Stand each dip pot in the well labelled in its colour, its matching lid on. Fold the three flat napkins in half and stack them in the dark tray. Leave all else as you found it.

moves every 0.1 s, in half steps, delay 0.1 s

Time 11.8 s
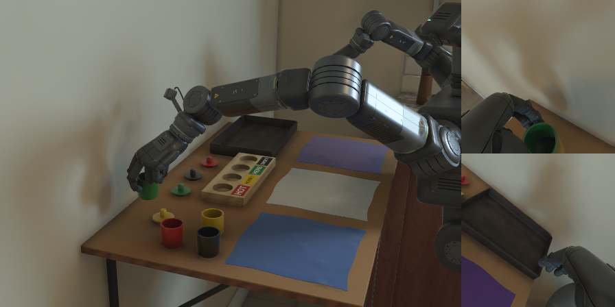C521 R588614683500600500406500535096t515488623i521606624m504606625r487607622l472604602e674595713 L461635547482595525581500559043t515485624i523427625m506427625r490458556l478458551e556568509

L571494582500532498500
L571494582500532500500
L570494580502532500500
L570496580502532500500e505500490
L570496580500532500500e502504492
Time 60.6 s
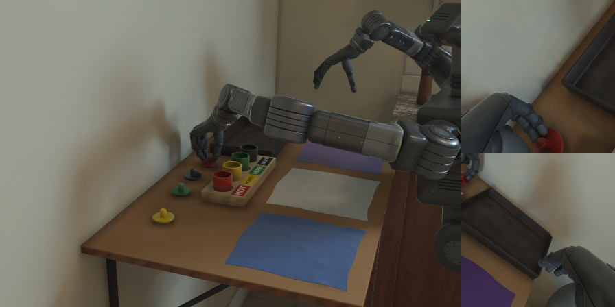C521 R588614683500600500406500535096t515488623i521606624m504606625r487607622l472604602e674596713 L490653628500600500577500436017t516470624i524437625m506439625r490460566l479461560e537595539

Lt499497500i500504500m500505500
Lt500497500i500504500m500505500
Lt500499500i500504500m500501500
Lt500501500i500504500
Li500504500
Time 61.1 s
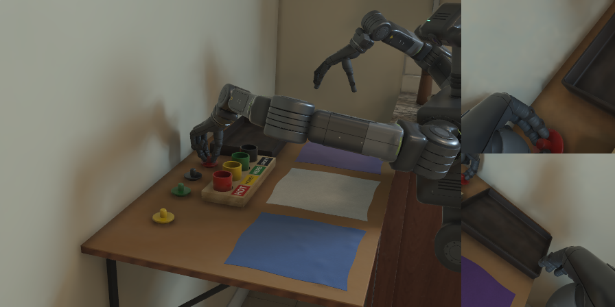C521 R588614683500600500406500535096t515488623i521606624m504606625r487607622l472604602e674596713 L490653628500600500577500436012t515469624i524443625m506443626r490460566l479461560e537595539

Lt500497499i500500499m500502499
Lt501491498i499501499m500504498r500500498l500500499
Lt501490498m500504498r500500497l501500497
Lt501491498i499503499m500504498
Li499504499m500505498r500500497l501499497
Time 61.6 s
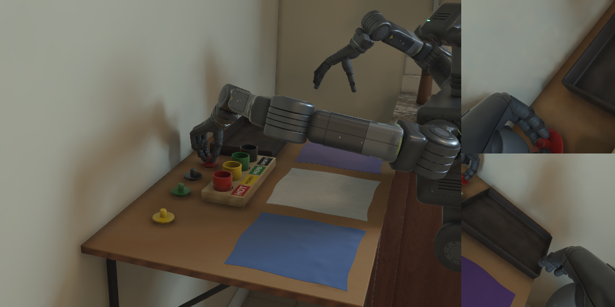C521 R588614683500600500406500535096t515488623i521606624m504606625r487607622l472604602e674596713 L490653628500600500577500436009t515467624i523442625m506443625r490460564l479461557e537595539

Lr500500497l501500497
Lt500492498
Lr500500497l500500498
hold
L502492500r500499497l500500498
L502480500e506480502
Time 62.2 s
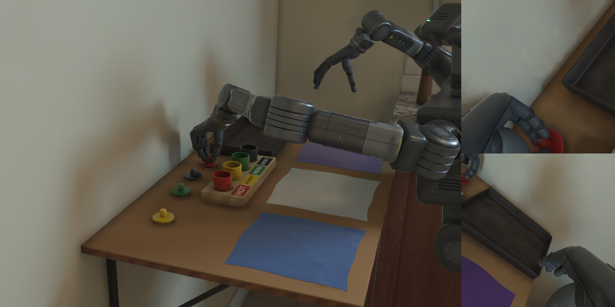C521 R588614683500600500406500535096t515488623i521606624m504606625r487607622l472604602e674596713 L490653628500600500577500436009t516467624i523443625m507444625r490460559l479460554e537595539

L502462500l500499498e506470506
L502442498e510464503
L502434498r499499499e508472504
L500426498
L502424492
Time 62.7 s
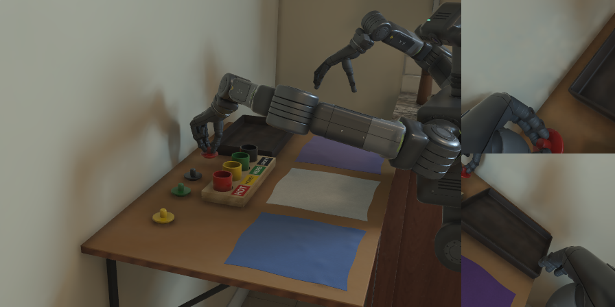C521 R588614683500600500406500535096t515488623i521606624m504606625r487607622l472604602e674596713 L490643628500600500577500436009t516467624i523443625m507444625r490459557l478459552e539588539

L505424480r500499499l500499499
L510438457
L514458431
L517480409
L519492399
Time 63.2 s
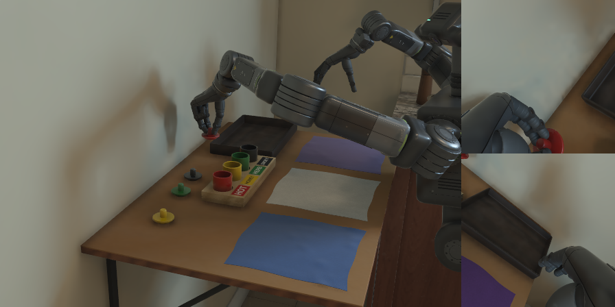C521 R588614683500600500406500535096t515488623i521606624m504606625r487607622l472604602e674596713 L492629619500600500577500436009t516467624i523443625m507444625r490458556l478458551e541583528

L519496399t499491497i500504498m499505498r500499500
L519498399e519524405
L519498401
L519498401t500492498i499503499
L519498403t500491498i499504499
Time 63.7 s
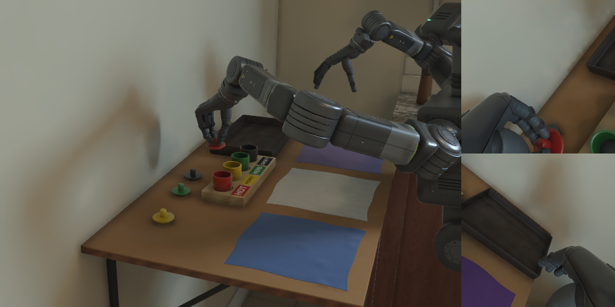C521 R588614683500600500406500535096t515488623i521606624m504606625r487607622l472604602e674596713 L496629595500600500577500436009t515467624i524443625m506443625r490457556l478458551e547588505

L519498403t501490497m500506497
L517508415t500492498i499503499m500505498
L513522437
L508532464
L505532486
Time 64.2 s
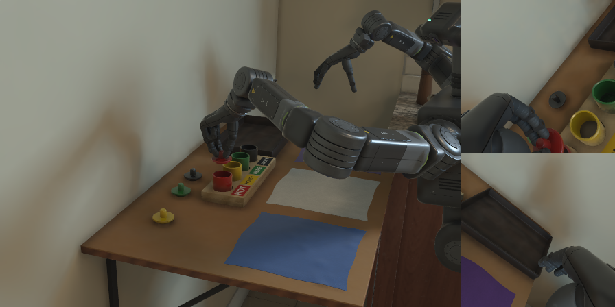C521 R588614683500600500406500535096t515488623i521606624m504606625r487607622l472604602e674596713 L500632576500600500577500436009t515467624i523443625m506443625r490457556l478458551e554595490

L504524498
hold
hold
L502496500
hold
hold
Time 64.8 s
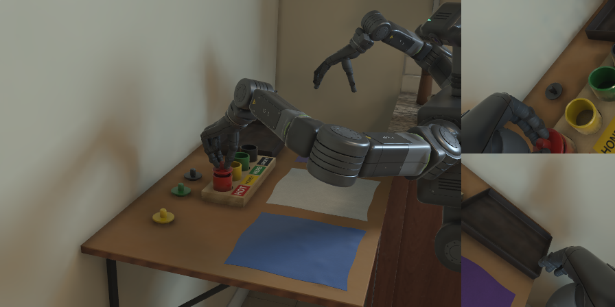C521 R588614683500600500406500535096t515488623i521606624m504606625r487607622l472604602e674596713 L500636575500600500577500436009t515467624i523443625m506443625r490457556l478458551e554596489

hold
hold
L504496502
hold
hold
L502498500
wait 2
L502500500
L502504500
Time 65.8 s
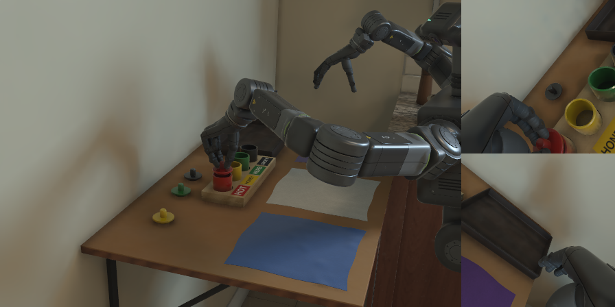C521 R588614683500600500406500535096t515488623i521606624m504606625r487607622l472604602e674596713 L500636575500600500577500436009t515467624i523443625m506443625r490457556l478458551e554596490

L502508498
L502508498
L504508498
L504506500
L502506500
